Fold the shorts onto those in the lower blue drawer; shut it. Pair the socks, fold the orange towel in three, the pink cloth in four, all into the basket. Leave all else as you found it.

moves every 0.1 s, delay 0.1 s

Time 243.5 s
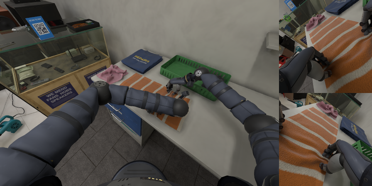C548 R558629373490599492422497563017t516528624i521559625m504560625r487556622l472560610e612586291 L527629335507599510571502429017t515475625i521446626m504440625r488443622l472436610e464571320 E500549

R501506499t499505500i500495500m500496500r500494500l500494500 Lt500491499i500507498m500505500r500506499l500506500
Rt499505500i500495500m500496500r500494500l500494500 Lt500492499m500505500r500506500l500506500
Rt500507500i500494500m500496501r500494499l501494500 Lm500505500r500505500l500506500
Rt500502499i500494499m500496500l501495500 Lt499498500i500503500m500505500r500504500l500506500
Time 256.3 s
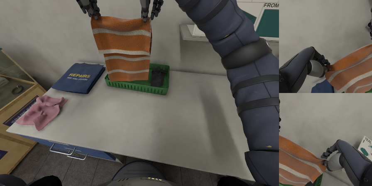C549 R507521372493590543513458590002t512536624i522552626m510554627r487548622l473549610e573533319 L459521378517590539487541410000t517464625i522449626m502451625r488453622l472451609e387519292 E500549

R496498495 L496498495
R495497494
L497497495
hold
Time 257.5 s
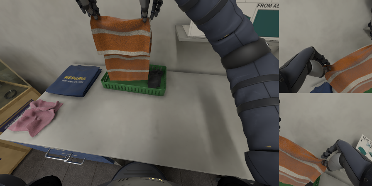C549 R506521372493590543512458590002t512536624i522552626m510554627r487548622l473549610e573533320 L459521378517590540487542410000t517464625i522449626m502451625r488453622l472451609e387519293 E500549

hold
hold
hold
hold
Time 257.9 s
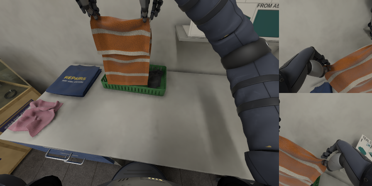C549 R506521372493590543512458590002t512536624i522552626m510554627r487548622l473549610e573533320 L459521378517590540487542410000t517464625i522449626m502451625r488453622l472451609e387519293 E500549

hold
hold
hold
hold
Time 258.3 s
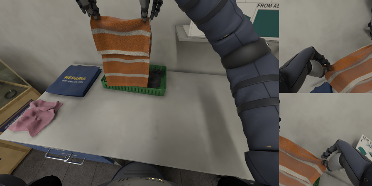C549 R506521372493590543512458590002t512536624i522552626m510554627r487548622l473549610e573533320 L459521378517590540487542410000t517464625i522449626m502451625r488453622l472451609e387519293 E500549

hold
hold
hold
hold
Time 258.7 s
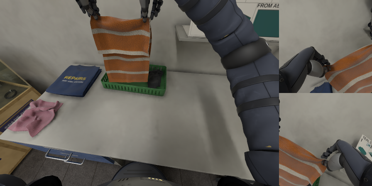C549 R506521372493590543512458590002t512536624i522552626m510554627r487548622l473549610e573533320 L459521378517590540487542410000t517464625i522449626m502451625r488453622l472451609e387519293 E500549

hold
hold
hold
hold
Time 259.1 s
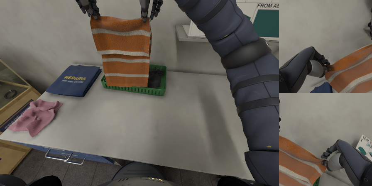C549 R506521372493590543512458590002t512536624i522552626m510554627r487548622l473549610e573533320 L459521378517590540487542410000t517464625i522449626m502451625r488453622l472451609e387519293 E500549

hold
hold
hold
hold
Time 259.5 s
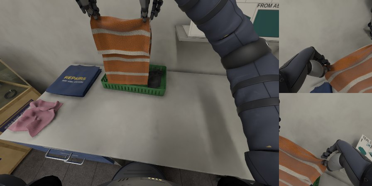C549 R506521372493590543512458590002t512536624i522552626m510554627r487548622l473549610e573533320 L459521378517590540487542410000t517464625i522449626m502451625r488453622l472451609e387519293 E500549

hold
hold
hold
hold
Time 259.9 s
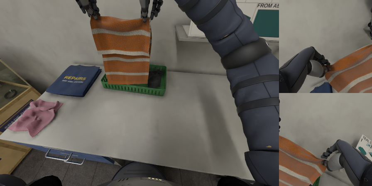C549 R506521372493590543512458590002t512536624i522552626m510554627r487548622l473549610e573533320 L459521378517590540487542410000t517464625i522449626m502451625r488453622l472451609e387519293 E500549

hold
hold
hold
hold
